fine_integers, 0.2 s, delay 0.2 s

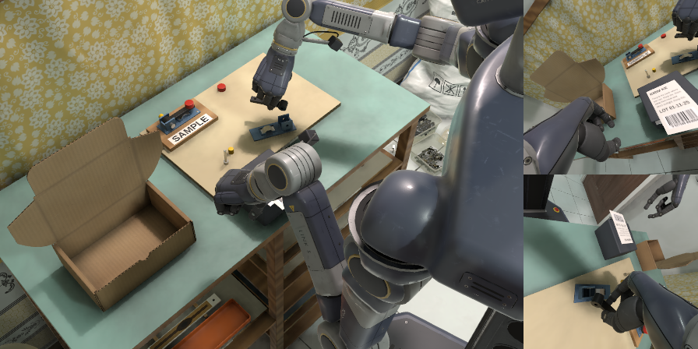R 549 -239 77, 29 -7 -95, -25 96 -15, 3, tips 15 32 125, 16 57 126, 6 44 64, -10 42 58, -22 41 52. L 401 94 145, 0 0 -100, -100 0 0, 10, tips 15 -29 124, 16 -65 126, 6 -43 74, -10 -40 66, -21 -39 60. Base. Camera -3 617 1056, 36 -52 -77, -84 -54 -3
54906,-23923,7722,-3896,28286,-1645,298,1508,3248,12463,1585,5675,12606,640,4418,6424,-1041,4159,5766,-2177,4117,5234,40127,9443,14503,22216,-22210,-44,1032,1523,-2884,12397,1563,-6484,12578,619,-4347,7445,-981,-4029,6638,-2138,-3897,5994,0,0,0

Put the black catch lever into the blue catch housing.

53767,-22690,7563,-8564,27067,-1247,0,1606,4218,12179,1749,4775,12310,632,4410,6400,-1059,4178,5752,-2128,4077,5260,40131,9448,14505,22209,-22206,-48,1049,1535,-2862,12400,1550,-6516,12583,614,-4345,7452,-984,-4028,6645,-2113,-3901,6004,3,0,0
